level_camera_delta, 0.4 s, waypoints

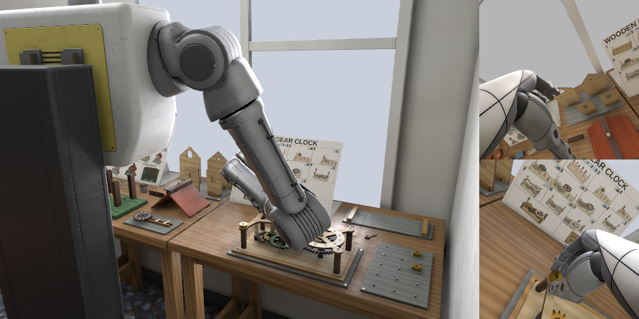R 68 511 1145, -2 100 0, 49 1 87, 16, tips 16 34 134, 26 67 135, 7 66 135, -11 46 60. L -286 237 1386, 0 100 0, -33 0 -94, 104, tips 9 10 133, 25 -112 135, 7 -113 135, -11 -113 131. Base. Camera 607, -1 29 96, 100 2 0

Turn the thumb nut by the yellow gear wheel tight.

R498500501499604498486t500520494i498490497m499491496r500499501 L499500501500500500500 B500501500
